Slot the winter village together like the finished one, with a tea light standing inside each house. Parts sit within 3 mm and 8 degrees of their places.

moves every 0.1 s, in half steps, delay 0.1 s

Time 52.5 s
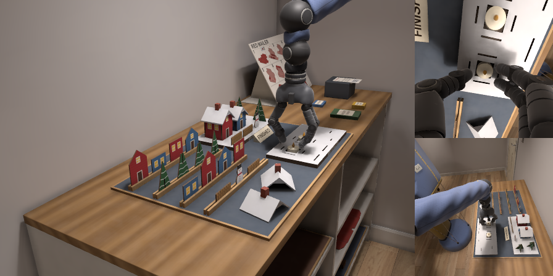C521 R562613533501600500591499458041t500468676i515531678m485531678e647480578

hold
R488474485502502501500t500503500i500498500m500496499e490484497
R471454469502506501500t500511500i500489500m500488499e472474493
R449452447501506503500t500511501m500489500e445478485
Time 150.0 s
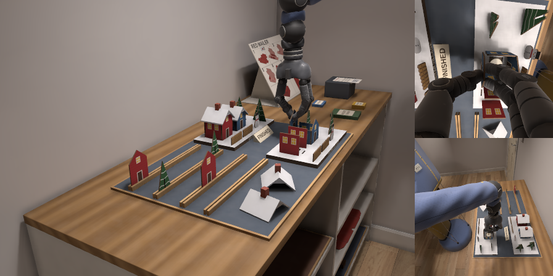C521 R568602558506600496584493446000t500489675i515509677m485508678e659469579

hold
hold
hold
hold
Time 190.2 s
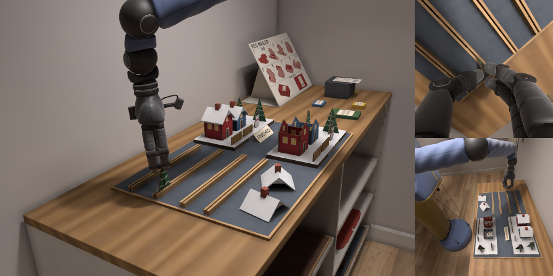C521 R466604479509599495519493402000t500489677i515508679m485510678e555478515

Rt500506497i500494497m500496498
Rt500510495i500490495m500493496
Rt500512494i500489495m500492496
hold
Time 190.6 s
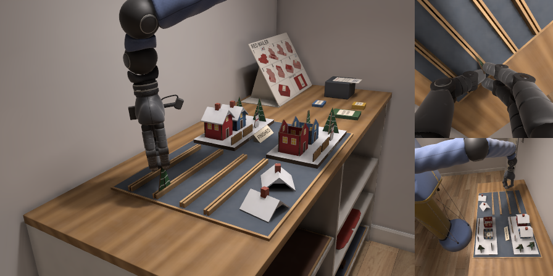C521 R466604479509599495519493402000t500492675i515507678m485505676e555478515

R501496498
R501492498t500509496i500489495
R501478498
R504460500500496500500
R526442515500486500500
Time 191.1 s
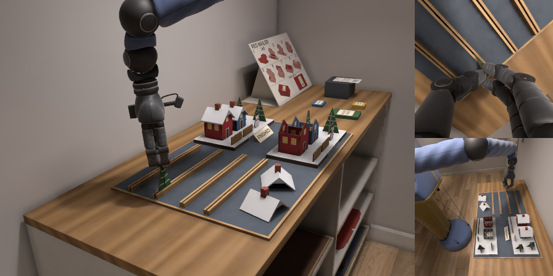C521 R466602479509599495519493402000t500493675i515507678m485505676e555477516

R550434534500476500500
R568440552500472500500e548442551
R576452559498470499500
R581462561499470497500
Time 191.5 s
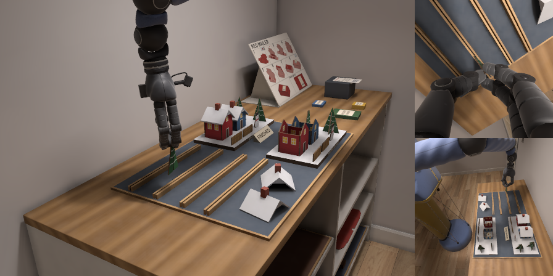C521 R474591485509600496533493406000t500493675i515507678m485505676e563465524

R581468561499470497500
R581472561501470498500
R582474564501470498500e566462552
R584476563499470497500e566462547
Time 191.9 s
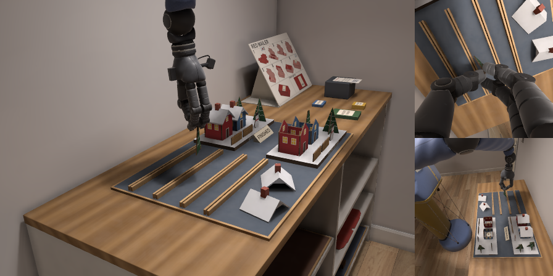C521 R491584499510599498553493415000t500493675i515507678m485505676e578456537

R584478563499470497500
R584482563501470498500
R583482562501472498500
R584484563499472497500
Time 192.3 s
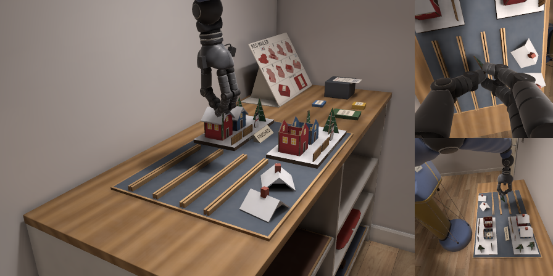C521 R509580513511599500570492429000t500493675i515507678m485505676e594448548

R583484562499470497500e575476538
R584486563501470498500e575474534
R583484562501470498500e578478533
R584488563501470498500e580484532
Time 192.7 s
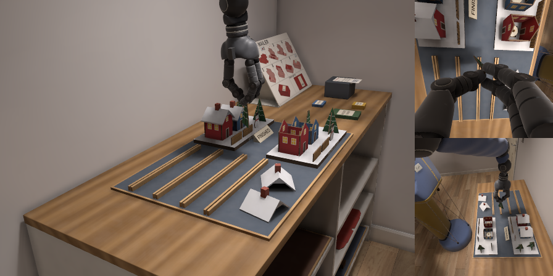C521 R527577527511599502584492446000t500493675i515507678m485505676e611443557

R583490562501470498500e581488530
R583490562501470498500e582490528
R584492563501470498500e583492527
R584492563501472498500e586496526
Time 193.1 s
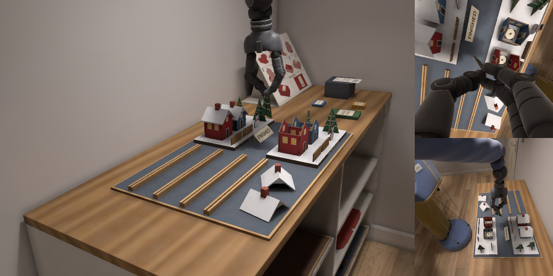C521 R545575542511599504594491466000t500493675i515507678m485505676e629439564

R584494563501472498500e587506527
R584496563501470498500e597530534
R584498563501470498500e600538533
R586504564501470498500e596530524
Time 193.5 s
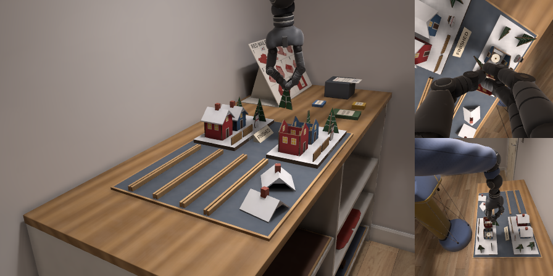C521 R565574557510599506599491490000t500493675i515507678m485505676e656442572

R583506562501472498500e588520516
R574512553503474499500e575520511
R560518542503478499500e561520509
R535524524501486498500
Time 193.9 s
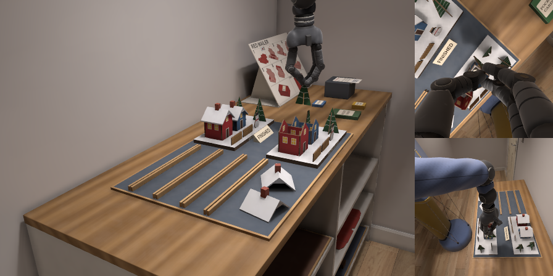C521 R580576569509599508599491508000t500493675i515507678m485505676e670445574

R513524509501494498500
R503516499
hold
hold
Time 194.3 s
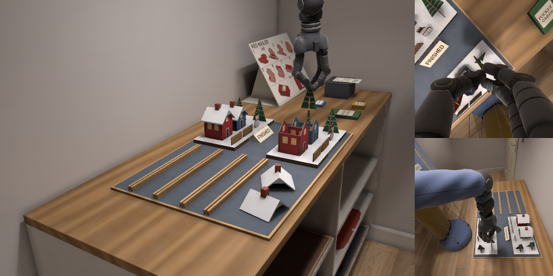C521 R584582573509599509598490514000t500493675i515507678m485505676e673448575

hold
hold
R499496497503500499500
R498498499504502500500i500488494
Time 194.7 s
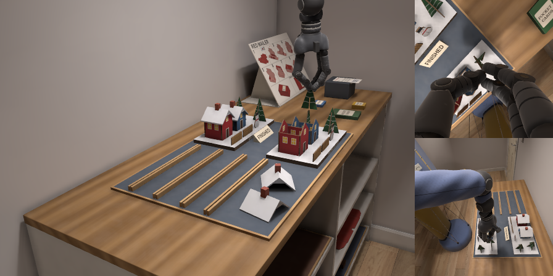C521 R585582573509599509598490514000t500493675i515507678m485505676e674448575

R499500497
R500504496
R500514496e498528508
R501524498e500548513
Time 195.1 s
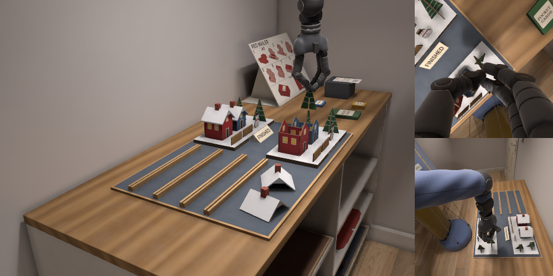C521 R584582573509599511599489513000t500493675i515506677m485505676e673448575

R503532499
R501534498
R500522496
hold
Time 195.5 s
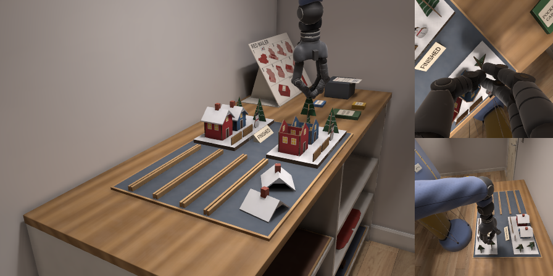C521 R584589573509599510599489513000t500493675i515506677m485505676e672455577

hold
hold
R499498497500502500500
R499502497500504500500
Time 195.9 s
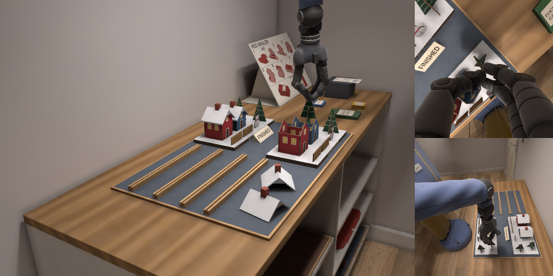C521 R584590573509599510599489513000t500493675i515506677m485505676e672456577

R499506497500504500500
R501508498
R501508498
R502510496
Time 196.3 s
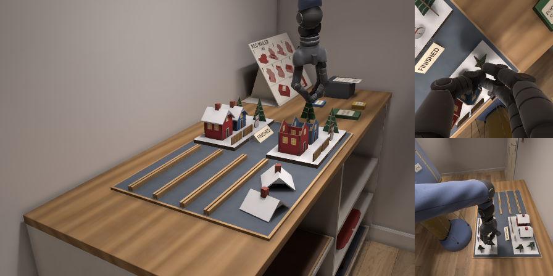C521 R584591573509599510599489511000t500493675i515506677m485505676e671456577

R500510496
R500510496
R499508497
R502508496
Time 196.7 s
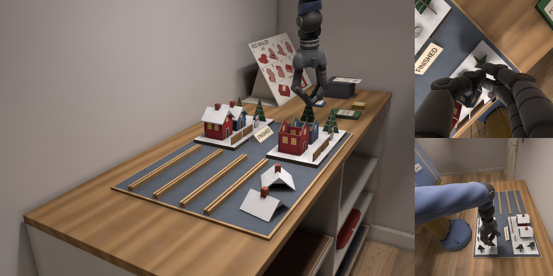C521 R584594573510599510599489511000t500493675i515506677m485505676e671458577

R502510496
R502510496
R499510497
R499510497e500518504
